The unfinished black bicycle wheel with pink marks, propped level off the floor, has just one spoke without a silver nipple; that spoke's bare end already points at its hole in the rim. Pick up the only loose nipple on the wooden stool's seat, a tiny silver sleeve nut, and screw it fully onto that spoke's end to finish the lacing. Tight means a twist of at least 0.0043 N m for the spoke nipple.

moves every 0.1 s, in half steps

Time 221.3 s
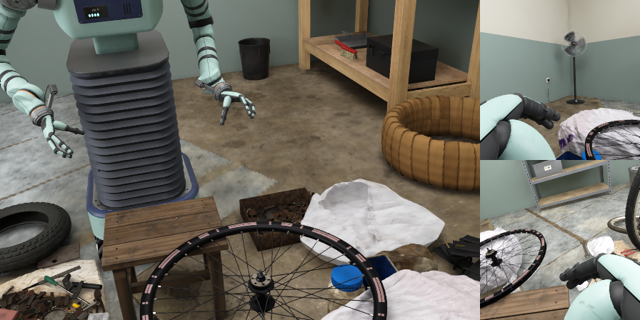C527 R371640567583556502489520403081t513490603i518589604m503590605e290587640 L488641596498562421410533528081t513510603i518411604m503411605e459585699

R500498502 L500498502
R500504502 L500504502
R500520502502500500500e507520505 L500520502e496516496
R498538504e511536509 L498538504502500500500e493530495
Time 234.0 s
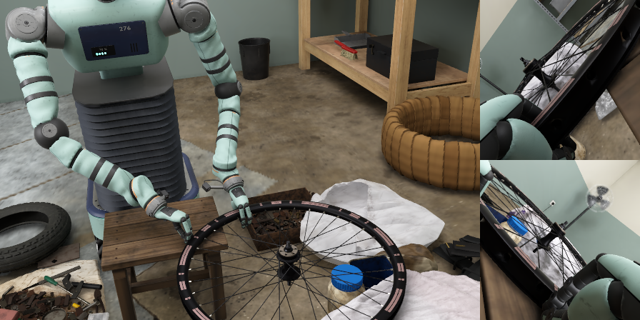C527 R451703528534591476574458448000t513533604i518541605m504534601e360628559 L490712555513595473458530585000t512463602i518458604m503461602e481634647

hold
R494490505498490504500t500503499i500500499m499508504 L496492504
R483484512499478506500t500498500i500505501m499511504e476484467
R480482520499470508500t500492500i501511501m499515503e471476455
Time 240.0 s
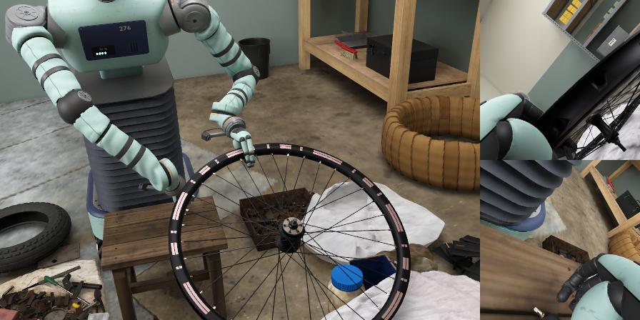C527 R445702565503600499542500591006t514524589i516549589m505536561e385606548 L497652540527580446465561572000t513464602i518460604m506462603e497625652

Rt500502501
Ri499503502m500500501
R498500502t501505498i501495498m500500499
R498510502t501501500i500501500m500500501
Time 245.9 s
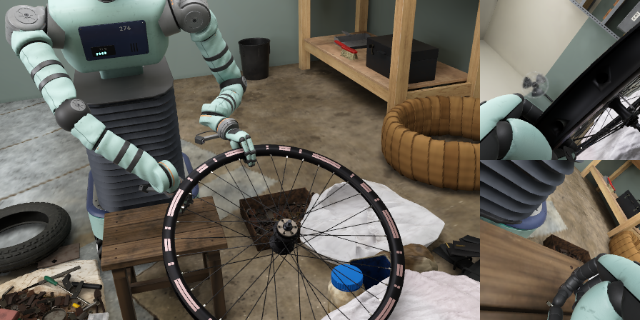C527 R445703565503600499542500591000t515531590i516545592m505537554e381612550 L498652540537580452452561564000t513464602i518460604m506462603e486631650

R492466499495502493500 L501482494500498500500
R488432497488504483500 L504468485498500498500
R483408494483504478500 L504460479496502496500
R483396490481504474500 L505454477496502496500
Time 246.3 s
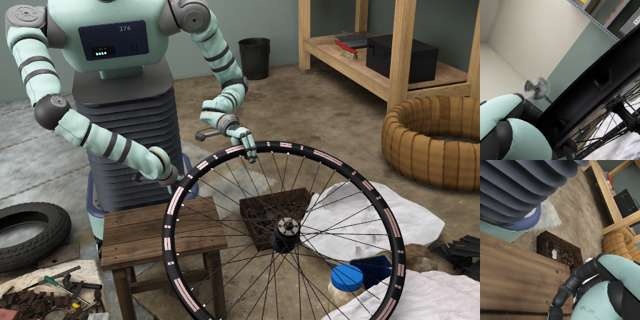C527 R443691564513599490545503589000t515531590i516545592m505537554e372603536 L498647537537578450454563563000t513464603i518460604m506462603e488631647

R484392488481504472500 L507450475496502496500
R486392485483506472500 L509446471493502495500
R488392485483504472500 L508444467493502495500i498521487
R492394483480504470500 L508442465493504495500
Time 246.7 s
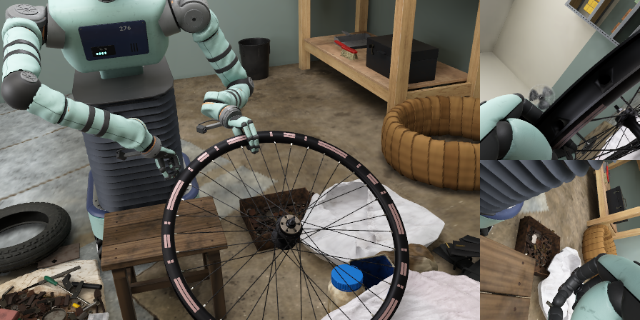C527 R441668559533591476549506587000t515531590i516545592m505537554e362584524 L500636531539574445457567561000t512464603i517461604m506462602e492631641

R495398476478506468500 L510438461491504495500e519498456
R499400472478506468500e417518499 L511436458491504493500t505479490
R500404468478506468500e424526507 L511438456491506493500
R504406463478506468500e435526512 L513440454491506495500
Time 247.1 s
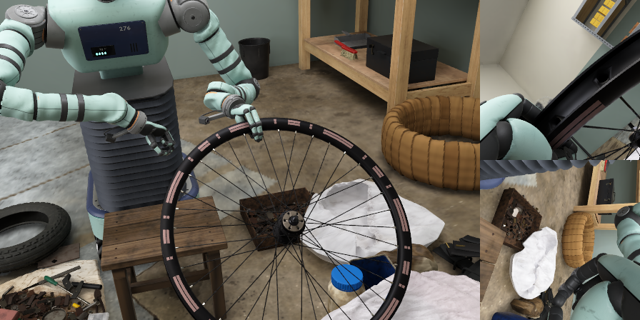C527 R441646553551576461554507584000t515531590i516545592m505537554e344588523 L503623521540568439463573557000t512465603i517462603m506463602e497630631

R506410461476506471500e447526514 L515440454491504495500t505477488i498515492
R510412461476508471500e456528517 L515442452489504495500t504475487
R513414458478508468500e464538522 L515444452489506495500
R517416454478506468500e473546527 L515446452491506495500t504476487
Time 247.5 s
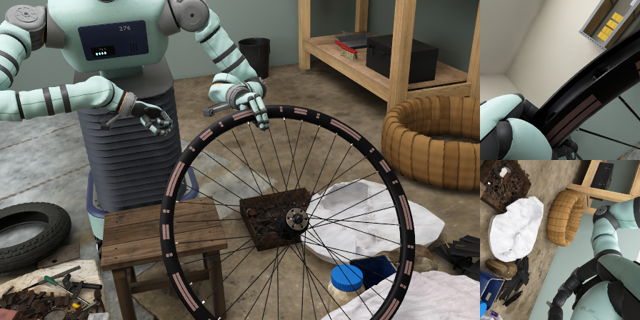C527 R444626544564556447559507580000t515531590i516545592m505537554e334593526 L507611510540562432468579553000t513463603i518460604m506462603e502626620

R519418452476506469500e485550528 L515448452491504495500
R522420449476506469500e497552529 L515454452491504495500
R528422446476508469500e511546525 L513458454493504495500
R525438455481506474500e516534518 L510464467494504497500
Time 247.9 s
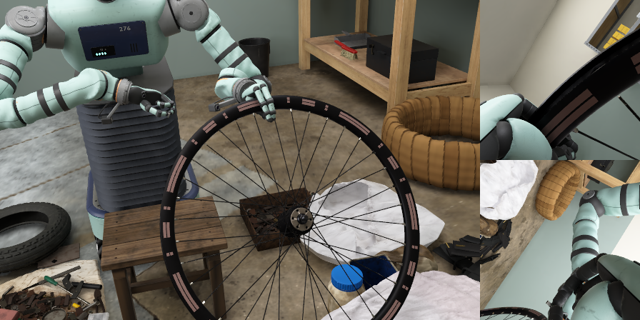C527 R450608532572531437564506576000t515531590i516545592m505537554e334603532 L510602499540556428473583549000t513463602i518460604m506462603e505622610

R512468479490504487500e509518511 L504480485
L498488500
R498496500
hold
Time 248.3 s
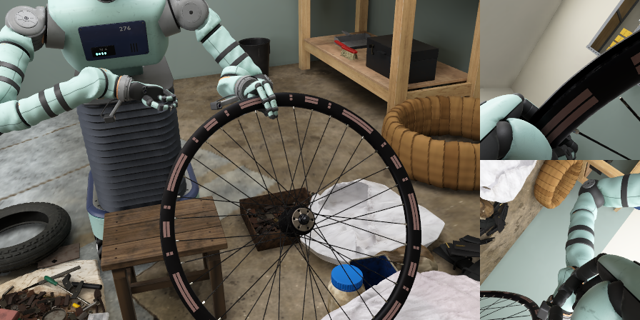C527 R452604529572524435566505575000t515531590i516545592m505537554e335605533 L511600497540555426474584548000t513463602i518460604m506462603e506621608

hold
R498496502
Rt501503499m500501500 L496492502500500500500
hold
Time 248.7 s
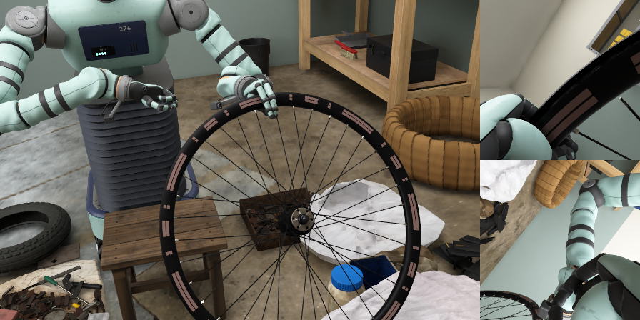C527 R452604529572524435566505575000t515531590i516545592m505537554e335605533 L511600497540554426474584548000t513463602i518460604m506462603e506621608

L498492502
hold
R498496502
R507482491498502496500 L498488496
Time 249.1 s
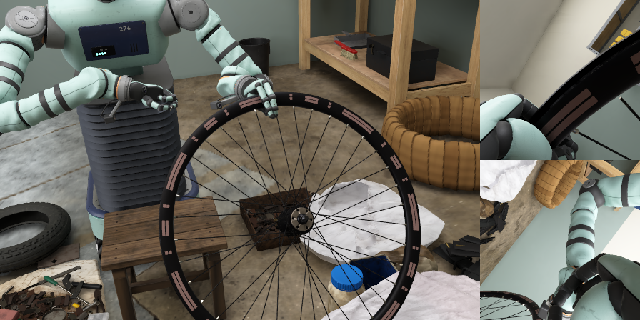C527 R452604529572524435566505575000t515531590i516544592m505538554e335605533 L511599497540554426474584548000t513463602i518460604m506462603e506621608

R519462474493502491500 L498482486498502498500
R531448458490504487500 L499476476496504498500
R538440447488506485500e541494491 L501472472496506498500
R544438443488506483500 L501472470496506496500
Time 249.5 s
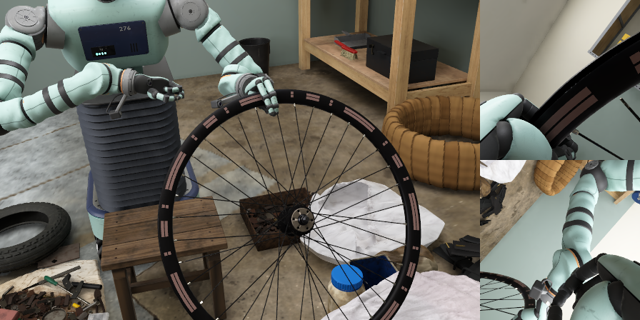C527 R459594520572514432568504573000t515531590i516544591m505538554e342603531 L511596492539552424476585546000t513463602i518460604m506462603e507619604

R545440440488506481500 L500472468496504496500
R549444440488506481500 L501472472496504498500
R551450438488506483500 L499476476496504498500
R555456437488506483500 L500482486
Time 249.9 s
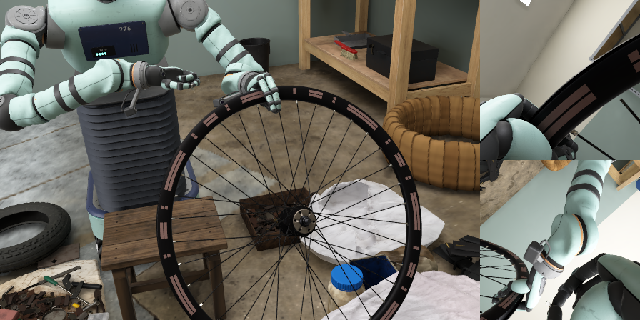C527 R470582506570498428572501570000t515531590i516544591m505538554e353599529 L512591485537549421479587544000t513463602i518460604m506462603e507616598

R559464437488506483500
R565478436488506485500
R567494438490504487500
R555506449493504491500
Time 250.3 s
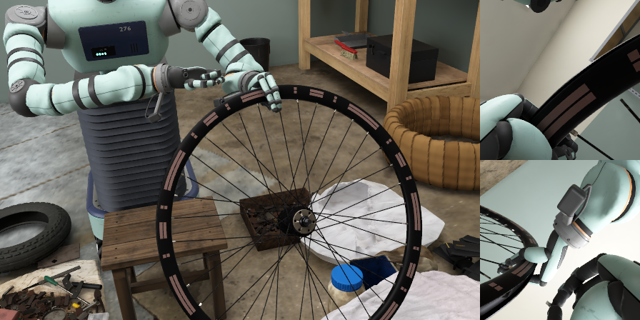C527 R485578491567485427574498568000t515531590i516544591m505538554e368588527 L512591484537548421480588544000t513463602i518460604m506462603e507616597

R536512466
R518508484498502498500
L496492502
hold
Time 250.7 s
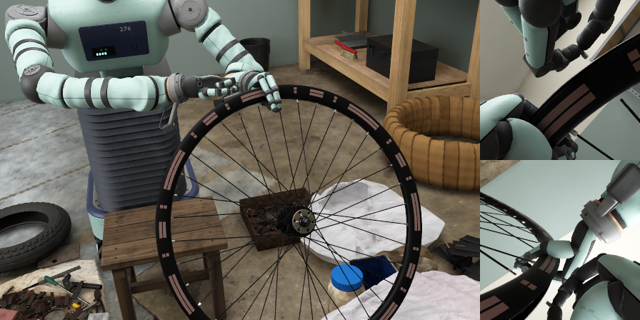C527 R491580486565482426575498567000t515531590i516544591m505538554e375583528 L512591484537548421479587544000t513463602i518460604m506462603e507616597

R496496504
R496496504
hold
hold
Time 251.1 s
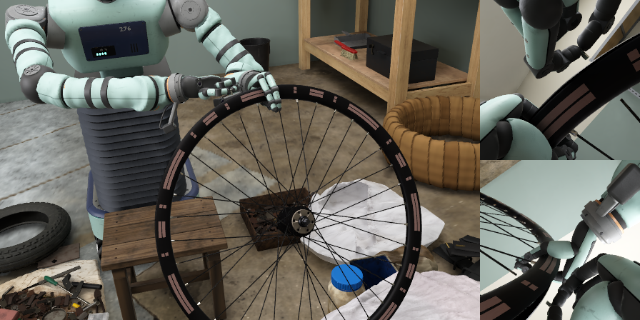C527 R491580486565482426575498566000t515531590i516544591m505538554e375583528 L512591484537548421480588544000t513463602i518460604m506462603e507616597

hold
R495496507
R495496509
hold
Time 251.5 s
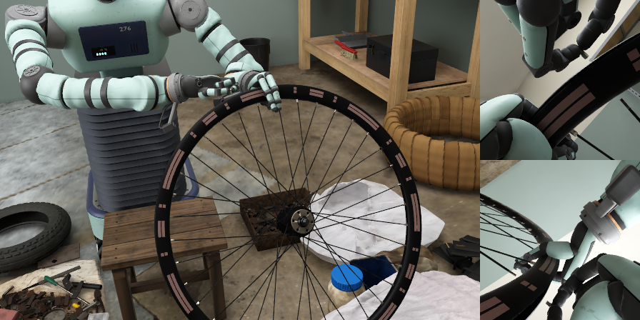C527 R491580487565482426575498566000t515531590i516544591m505538554e375583528 L512591484537548421480588544000t513463602i518460604m506462603e507616597

hold
R497502506509504493500
R497506506517508488500
R498506504515508488500
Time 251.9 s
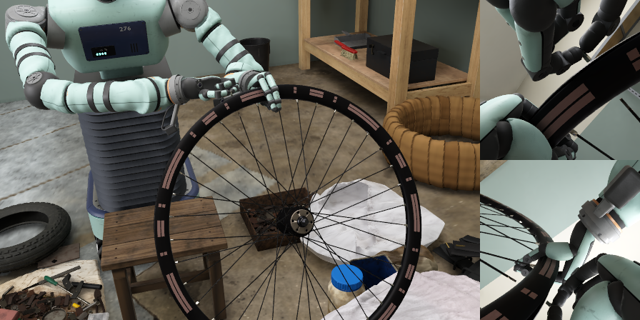C527 R490581487562484423576491564000t515531590i516544591m505538554e376589530 L512591484537548421480587544000t513463602i518460604m506462603e507616597

R498506504511506491500
R496502504
R496498504
hold
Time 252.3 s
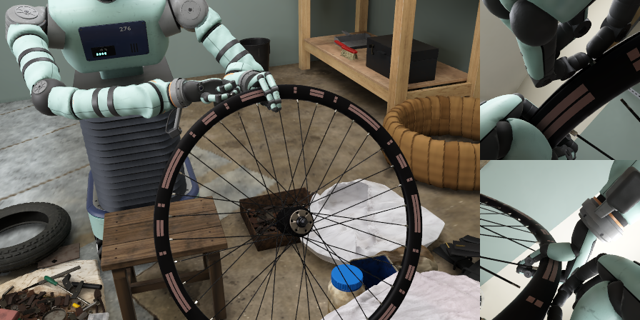C527 R491583487560486421577485561000t515531590i516544591m505538554e377593533 L512591484537548421480588544000t513463602i518460604m506462603e507616597

Ri500497498
Rt501502500i500498499m500499501
hold
Rm500499502
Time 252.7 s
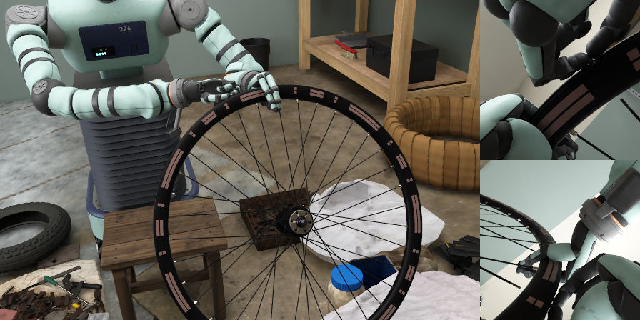C527 R491583487560486421577485561000t515531590i516545592m505537555e377593533 L512591484537548421480588544000t513463602i518460604m506462603e507616597

R498498504
R498500504t501502499
Ri500497498
R498498504t502503499i500496498m500501499
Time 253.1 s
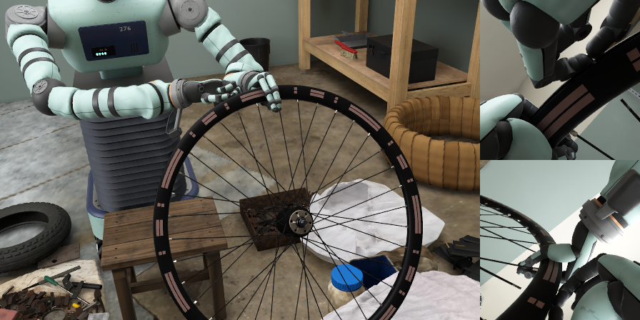C527 R491583487560486421577485561000t514531590i516545592m505536556e377593533 L512591484537548421480588544000t513463602i518460604m506462603e507616597

Rt502504499
hold
Rm500500499
R498496504
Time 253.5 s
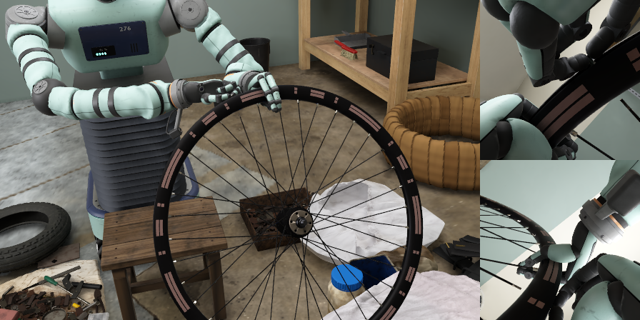C527 R491584487560486421577485561000t514531590i516545592m505537555e377593533 L512591484537548421480588544000t513463602i518460604m506462603e507616597

R499494506
hold
hold
hold
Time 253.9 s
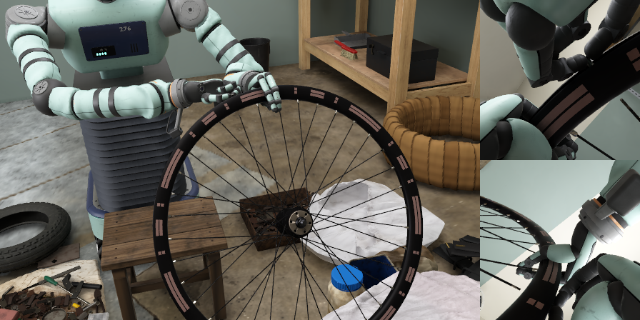C527 R491583487560486421578485561000t514531590i516545592m505537555e378593533 L512591484537548421480588544000t513463602i518460604m506462603e507616597

Rt501502499i500498499
Rt500499500i500499500
Ri500501500
Rt500498500i500502500
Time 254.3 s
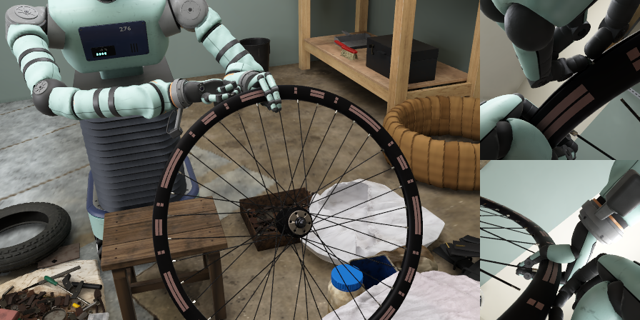C527 R491583487560486421577485561000t514531590i516545592m505537555e378593533 L512591484537548421480588544000t513463602i518460604m506462603e507616597

Rt500497500i499503500
Rt500496500i499504500
Ri499504500
Rt501497500
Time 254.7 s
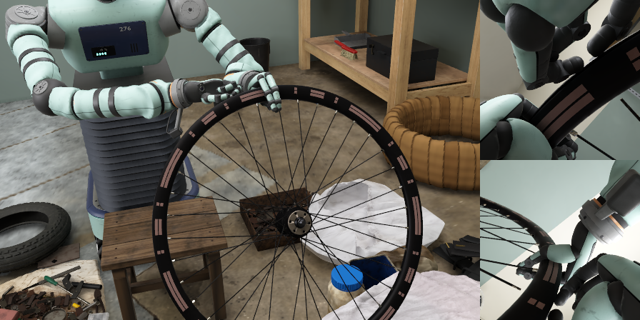C527 R491583487560486421577485561002t513528590i515547592m505537555e378593533 L512591484537548421480588544000t513463602i518460604m506462603e507616597

Rt501497501
hold
Rt502498501i500499500
hold
Rt502499501
R491494505506502497500t501504501i500495500m500499508
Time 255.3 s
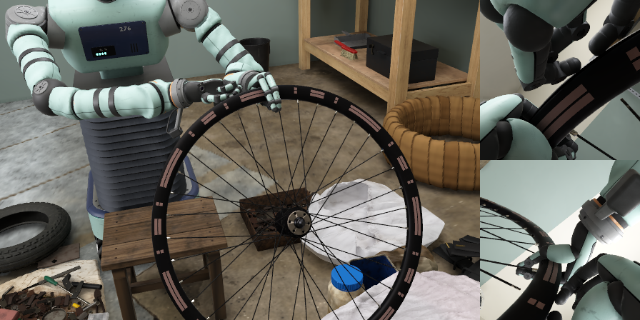C527 R491583487560486421577485561004t514526590i515549592m505537555e378593533 L512591484537548421480588544000t513463602i518460604m506462603e507616597

R481488506515504492500i501495500
R466488504523506487500t501505500i501495499
R453494497528508485500t500504500i500496500m500501502
R447502490532508484500t500504500i500498500
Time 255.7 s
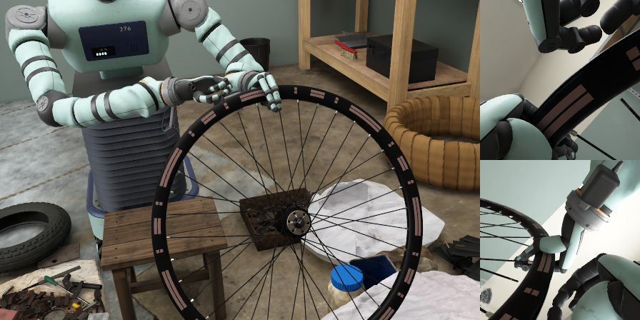C527 R484583486556495417578469554000t515531591i516544592m505536562e376604540 L512591484537548421480588544000t513463602i518460604m506462603e507616597

R444508486532510484500t500504500e492550539
R446512482532510482500t500505499i500499499
R449516480532510482500t500501499i500498499
R453520479532510484500t501502498i501496498m500500498
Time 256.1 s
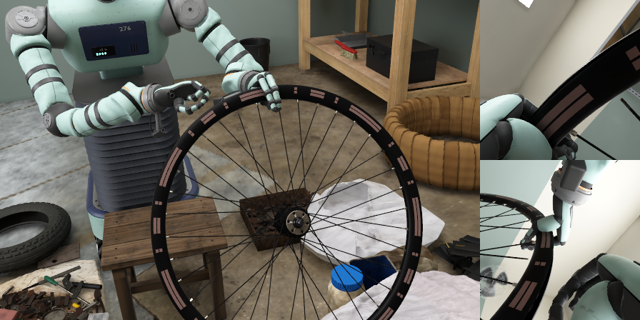C527 R474587482551509414577450540000t515534591i516543592m505537562e375615549 L512591484537548421480588544000t513463602i518460604m506462603e507616597

R457524477530510484500m500500497
R467524478526510485500e502512516
R484522482521508490500t500502499m500500497
R499516490509502495500 L499496506
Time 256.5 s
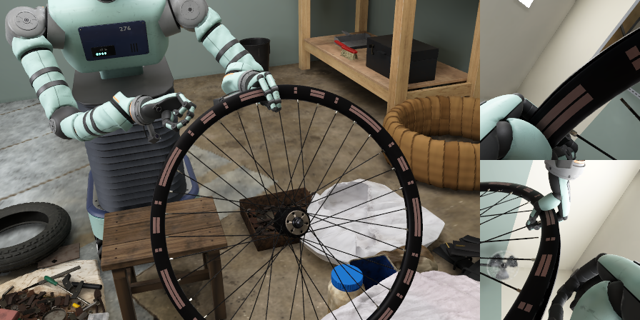C527 R466594476546524415572434521000t515533590i516542592m505537559e376618554 L512591484537548421480588544000t513463602i518460604m506462603e507616597

R508510499500494498500 L500498514
R510506503494488501500 L501500522502498502500
R515508504492486501500t500503499 L501500526504494502500e493512513
R519512504492484501500t500504498i500497498m500500498 L501500530504490502500e489514509
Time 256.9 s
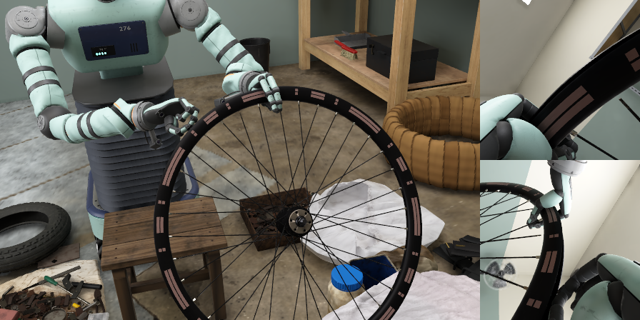C527 R469596476552521417570434528000t515533590i517541591m505537558e369614545 L513593488538550422478587545000t513463603i518460604m506462603e507618601

R517512504492482501500 L500498532504486502500e491512509
R510512503490480501500t501504498m500500498 L500500532506486501500e493510507
R510510503488480501500m500501498 L499500530506486503500e493508505
R512514499490480503500 L499500528504486504500
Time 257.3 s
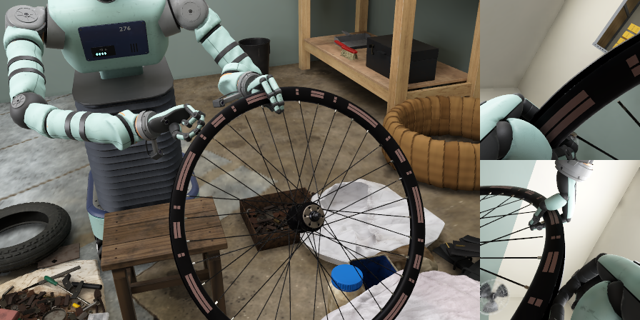C527 R473599477564515424565436542000t515534590i516542590m506537555e363598530 L514596494545553428472585545000t513463603i518460604m506462603e505620603

R512508499488480501500 L499500526504488504500
R512510499490480501500i501496499 L499500522504490502500
R512508499490482501500 L498500518504490502500
R512508499492484501500 L498500516504490504500
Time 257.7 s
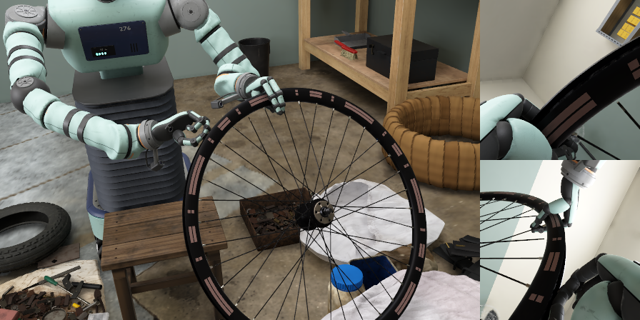C527 R476601476574510433558440556000t515534590i517542590m506538554e369589528 L515598498549556433467583545000t513463603i518460604m506462603e503622605

R510508499494486501500e558480515 L498498514504492502500
R506502501494490501500e550484514 L497496510
L497492506500498502500
hold
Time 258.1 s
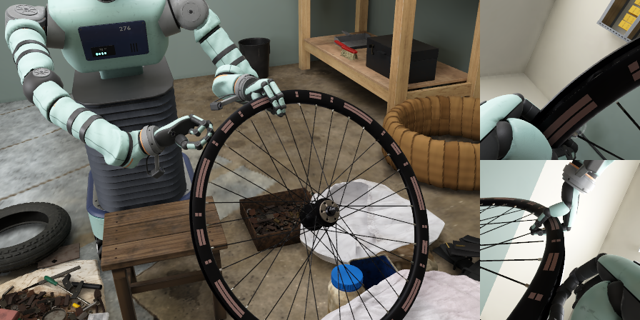C527 R478602476579508439553442562000t515533590i517542590m506538554e376585529 L516600500551557436464582545000t513463603i518460604m506462603e502623605

hold
Rt500502500i499498500
R487490508m500499501
R467480514t500501499i500499499m500499502
